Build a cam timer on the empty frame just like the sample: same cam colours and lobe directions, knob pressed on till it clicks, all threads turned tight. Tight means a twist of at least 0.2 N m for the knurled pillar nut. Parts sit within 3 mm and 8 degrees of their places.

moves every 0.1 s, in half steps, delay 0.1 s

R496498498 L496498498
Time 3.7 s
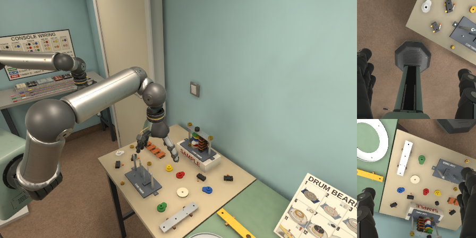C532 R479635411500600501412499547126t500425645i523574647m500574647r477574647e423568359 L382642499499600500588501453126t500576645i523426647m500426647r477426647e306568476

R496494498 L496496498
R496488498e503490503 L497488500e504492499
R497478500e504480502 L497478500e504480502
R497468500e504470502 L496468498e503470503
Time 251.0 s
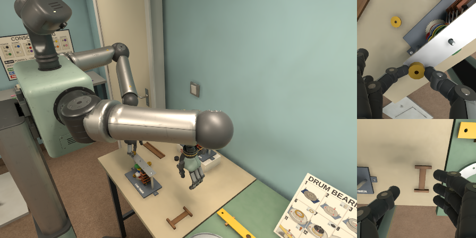C532 R510688426500600500571500430051t500465645i523534647m500534647r477534647e517578362 L436699484501600503465503406021t500520644i523422645m500482647r477423645e422578537

L499498499501590499500
L497498500500540500500
hold
hold
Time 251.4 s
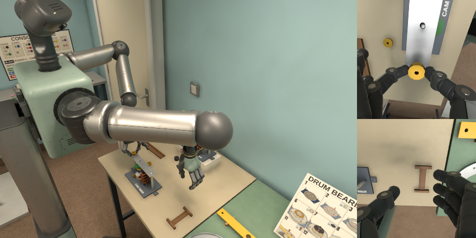C532 R510687426500600500571500430051t500465645i523534647m500534647r477534647e517578362 L436698484503600502423504436021t500520644i523422645m500482647r477423645e422576536

Lt500493498m500513495
L499498499500496500500t500498500m500505499
L499498499500492500500t500501500m500499500
L497498500500482500500
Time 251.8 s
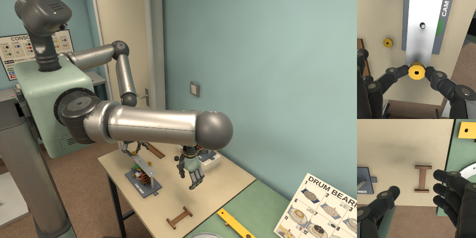C532 R510687426500600500571500430051t500465645i523534647m500534647r477534647e517578362 L436698484503600502425503434022t500521645i523422645m500482647r477423645e422576536

L497498500499446499500m500499500
L497500500499406499500t500501500m500499500
L496500501500390500500t500503500i500498499m500497500r500498499e497522506
L496500501500386500500t500504500m500496500
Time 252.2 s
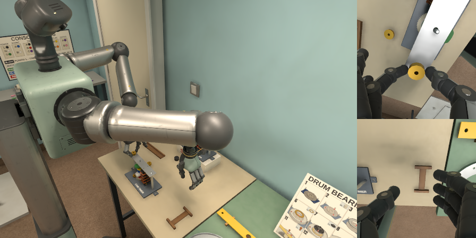C532 R510687426500600500571500430051t500465645i523534647m500534647r477534647e517577362 L437698484502600503466503406026t500523645i523422645m500479647r477423645e421579537

L497500500500386500500t500503500i500494497m500496500r500494497
L496500501500384500500i500486492r500486492e490524512
L496498501499384499500i500486492m500499499r500485492
L496498498499386499500i500487491r500484490
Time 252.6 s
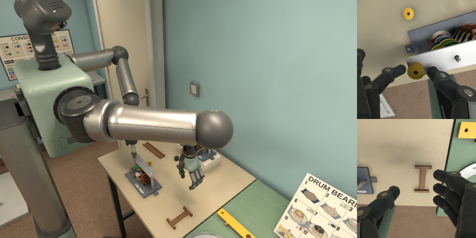C532 R510688426500600500571500430051t500465645i523534647m500534647r477534647e517577362 L436698484498600503549504413033t500526645i523413640m500475647r477413640e419585540

L497498500500384500500i500489492r500488492e488518511
L497500500500384500500i500491493r500492494
L499500501500384500500
L497498500500386500500r500498498
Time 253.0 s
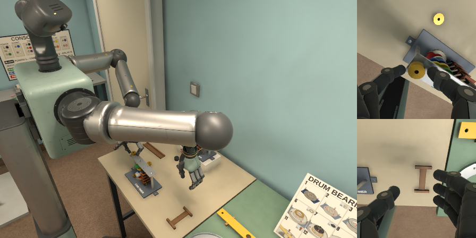C532 R510687426500600500571500430051t500465645i523534647m500534647r477534647e517578362 L436698484496600501598504483033t500526645i523399631m500476646r477399630e415590543

L496500501500386500500i500499499e481522512
L496500501499386499500
L497498500499384499500r500498498
L497498500500384500500r500497497e481518512
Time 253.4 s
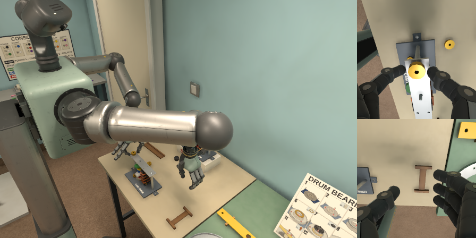C532 R510687426500600500571500430051t500465645i523534647m500534647r477534647e517578362 L436698484497600498577504564033t500526645i523399630m500475646r477400631e410595546

L497500500500386500500i500498498
L497500500500386500500
L496500501500386500500
L499498501500386500500e496498504
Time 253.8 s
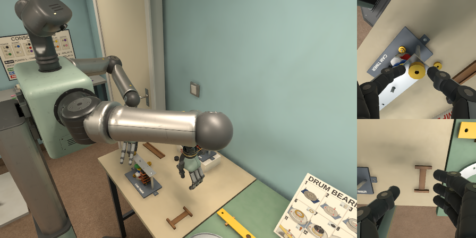C532 R510687426500600500571500430051t500465645i523534647m500534647r477534647e517578362 L436698484499600496511504599033t500526645i523399631m500475646r477400631e408598547

L497498500499386499500e503486500
L497498500500384497500
L496500498500384500500e501504499
L497498500500386500500e512490495
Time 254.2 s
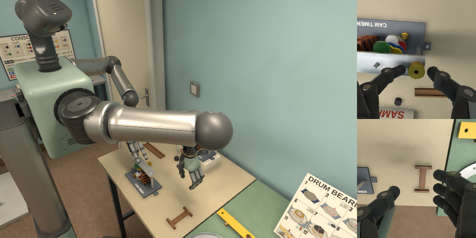C532 R510687426500600500571500430051t500465645i523534647m500534647r477534647e517578362 L436698484503600498424504565033t500526645i523399631m500475646r477400631e407599547

L499498501499386499500
L497500500499392499500e500510497
L497500500500434500500
L497498500500478500500
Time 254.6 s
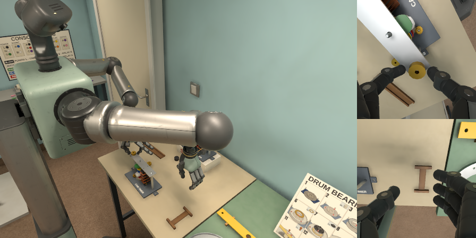C532 R510687426500600500571500430051t500465645i523534647m500534647r477534647e517578362 L437698484503600500401503490033t500526645i523399631m500475646r477400631e408599546

hold
hold
L497498500500504500500t500498500i500498498m500501500r500498498
Lt500495500m500505500
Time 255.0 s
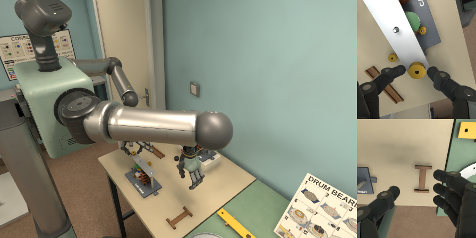C532 R510687426500600500571500430051t500465645i523534647m500534647r477534647e517578362 L437698484503600500401503487033t500526645i523399631m500475646r477400631e408599546

L497498500500506500500m500508500
L497498500501506499500t500495500m500504500
L497498500501510499500t500499500m500504500r500497497
L497500500500520500500t500497499i500498498m500503499
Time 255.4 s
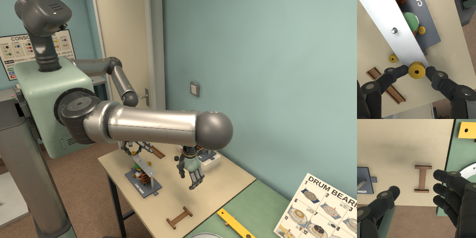C532 R510687426500600500571500430051t500465645i523534647m500534647r477534647e517578362 L436698484504600501400504491024t500522645i523400631m500480647r477401632e408599546

L497500500500556500500t500493498i500500499m500510497r500499499
L497500500500594500500t500489496i500503503m500515494r500503502
L497498500500612500500i500506505m500516494r500505504e503476503
L497498500500614500500t500489496i500506504r500506504
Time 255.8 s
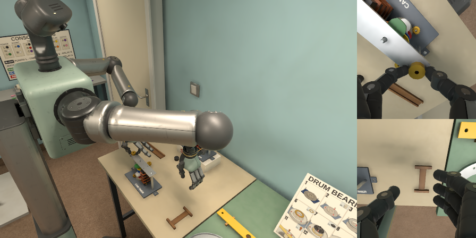C532 R510687426500600500571500430051t500465645i523534647m500534647r477534647e517578362 L436698484503600498409504541021t500521645i523403634m500482646r477404635e408596547

L497498500500614500500i500506504r500504503
L497498500500614500500i500505503
L499498499501614501500i500507504e516476494
L499498499501616501500
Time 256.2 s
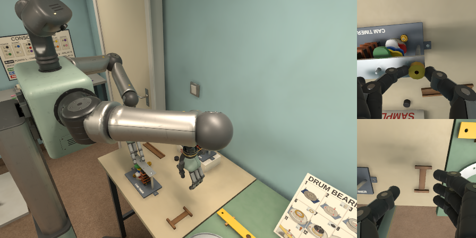C532 R510687426500600500571500430051t500465645i523534647m500534647r477534647e517578362 L436698484501600496472504596021t500521645i523410639m500482646r477411640e410592546

L499498499500614500500i500507504r500501500e517474489
L499498499500614500500i500506503
L499498499500614500500
L497498500500614500500i500504502e521474484
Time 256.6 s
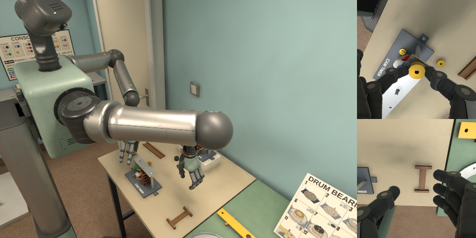C532 R510687426500600500571500430051t500465645i523534647m500534647r477534647e517578362 L436699484497600497555504584021t500521645i523418643m500482646r477415642e414587544

L499498499501614499500i500504502
L499498499501614499500
L499498499500614500500e522474480
L499498499500614500500
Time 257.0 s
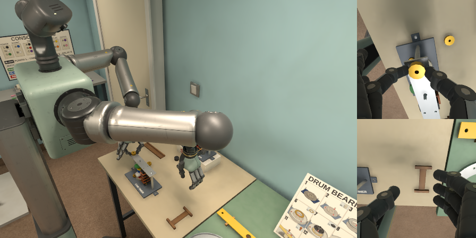C532 R510687426500600500571500430051t500465645i523534647m500534647r477534647e517578362 L436699484496600500599504512021t500521645i523422645m500482646r477416643e419581539

L499498499500614500500
L499498499500616500500
L496498498500614500500e504496496
L497498500501612499500
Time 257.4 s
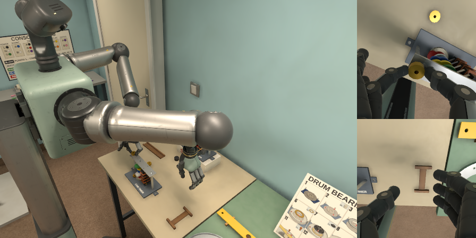C532 R510687426500600500571500430051t500465645i523534647m500534647r477534647e517578362 L436699484497600503574504432021t500520644i523422645m500481646r477416643e422578536

L497498500501614499500e499506501
L497498500500614500500
L497498500500614500500e494504505
L497498500500614500500e491510511
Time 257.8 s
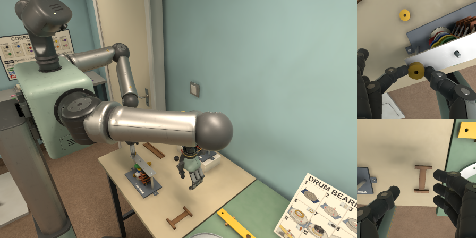C532 R510687426500600500571500430051t500465645i523534647m500534647r477534647e517578362 L436699484500600504497504400021t500520644i523422645m500481646r477416643e422578536

L497498500500614500500
L499498499500604500500
L499498499501566499500
hold
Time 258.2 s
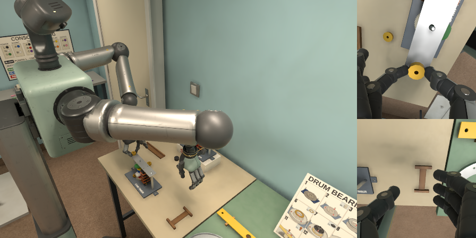C532 R510688426500600500571500430051t500465645i523534647m500534647r477534647e517577362 L436699484503600502427503432021t500520644i523422645m500482646r477416643e422577536

L500498500500504500500
hold
hold
L499498499500496500500t500493498m500512496r500496497
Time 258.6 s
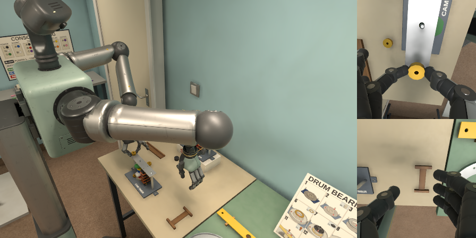C532 R510687426500600500571500430051t500465645i523534647m500534647r477534647e517577362 L436699484503600502423504436021t500520644i523422645m500482646r477416643e422577536

L499498499500494500500t500497499m500504499r500498499
L499498499500490500500t500501500m500499500r500499500
L497498500499480499500
L499498501499444499500t500501500m500499500
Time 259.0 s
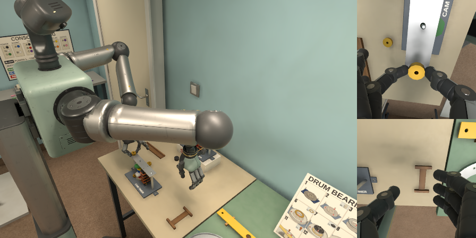C532 R510687426500600500571500430051t500465645i523534647m500534647r477534647e517577362 L436699484503600503427504432024t500522645i523422645m500480647r477416643e422577537

L499498501500406500500t500501500
L497500500500390500500t500503500i500495498m500497500r500497498
Re500500506 L496500501500384500500t500504500m500497500e491522508
L496500501499384499500t500502500
